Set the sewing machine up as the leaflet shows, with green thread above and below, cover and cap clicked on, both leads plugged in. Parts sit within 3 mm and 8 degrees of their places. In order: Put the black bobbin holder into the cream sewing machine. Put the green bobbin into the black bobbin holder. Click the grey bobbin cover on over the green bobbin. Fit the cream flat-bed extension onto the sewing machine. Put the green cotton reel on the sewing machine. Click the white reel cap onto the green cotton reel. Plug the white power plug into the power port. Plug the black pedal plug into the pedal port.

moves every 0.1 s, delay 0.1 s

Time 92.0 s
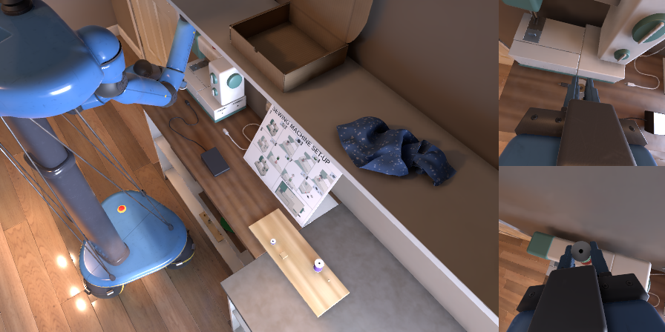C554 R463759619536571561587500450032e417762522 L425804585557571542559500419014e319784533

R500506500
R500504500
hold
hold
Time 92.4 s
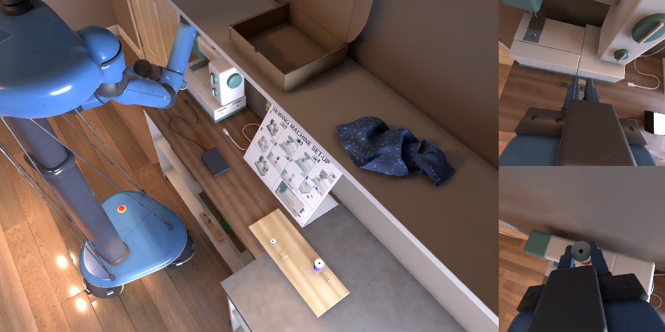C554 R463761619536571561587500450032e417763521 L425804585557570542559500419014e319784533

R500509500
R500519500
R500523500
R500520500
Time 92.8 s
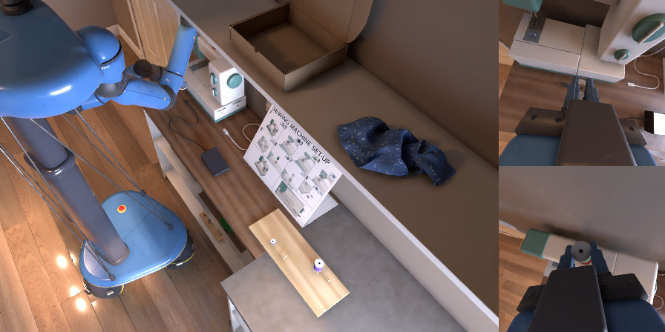C554 R463764619536571561587500450032e416765519 L425804585557570542559500419014e319784533

R500516500
R500512500
R500506500
R500502500
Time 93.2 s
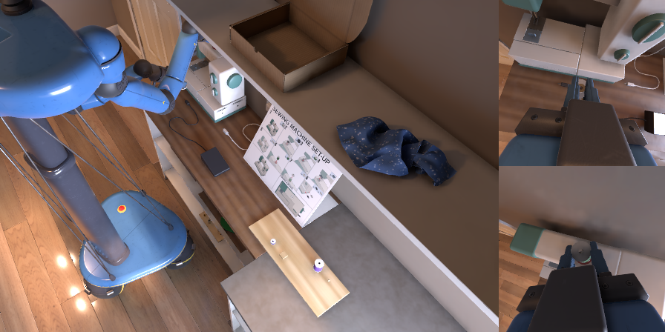C554 R463773619536570561587500450032e415767517 L425804585557570542559500419014e319784533

hold
hold
R500500500500500500514
hold
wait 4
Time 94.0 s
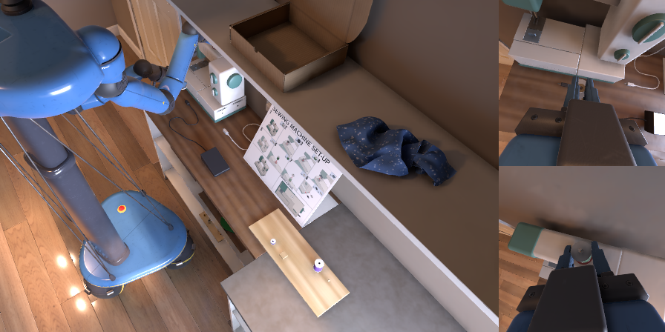C554 R463774619536571561587500450043e415767517 L425804585557570542559500419014e319784533

hold
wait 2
R494494490 L502488506501500499500
R488489480 L504476512502500498500
R485488474 L505465518502500497500
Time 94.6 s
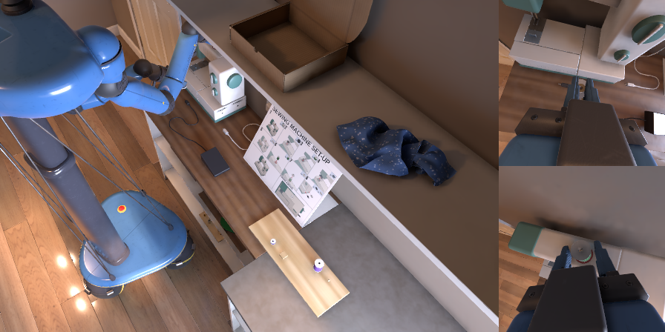C554 R462773618536570561587500450046e415768516 L425802586558570542559500419014e320783533

R484490471 L505458521503500496500
R485492467500499500500 L506455523503501496500
R490495463499496500497 L507454525503501496500
R502497459497491500500 L508454525503500496500
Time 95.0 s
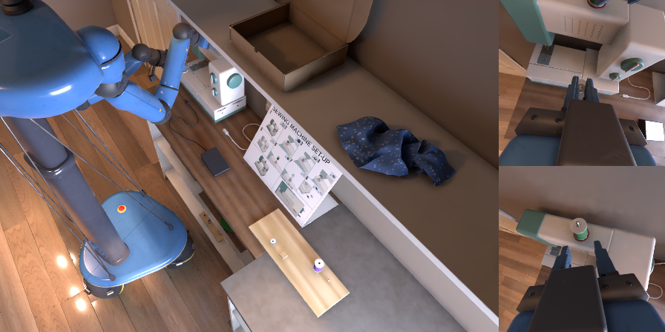C554 R456768605535570562587500451046e411773508 L428785595562565544559500419014e327782538

R513499456496486500500 L508454524503500496500
R520501455496484500500 L510455524503500496500
R522502455495483500494 L513456524503500496500
R521504456495483500500 L519461524502501498500
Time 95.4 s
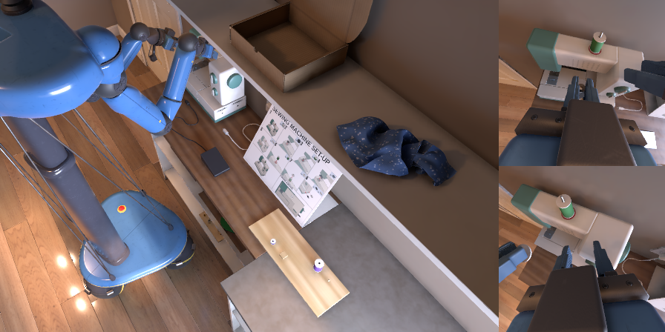C554 R458767589526573564594498465043e414777497 L431767604565560546558500419014e337777546

R519507458495483500500 L527467523500501500500
R517515462495483500500 L536480520498501503500
R515523465495483500496 L543493515497501505500
R512532470495483500500 L546506509496501507500
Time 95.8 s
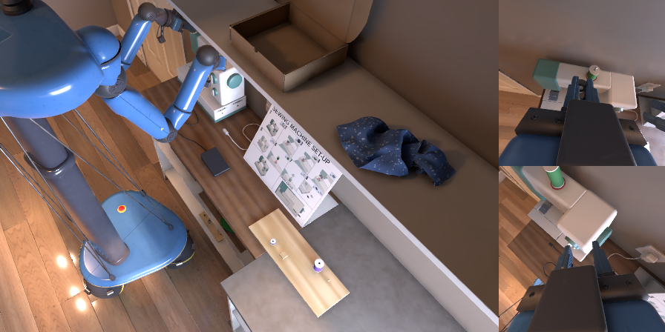C554 R468771568507577563600496493039e420778490 L443751616566559546557500418014e352767557

R508539475496483500500 L543514504495501508500
R504545481496485500500 L534516500495501507500
R500549487496487500497 L523513498497501504500
R498550491497487499500 L511507499499500502500
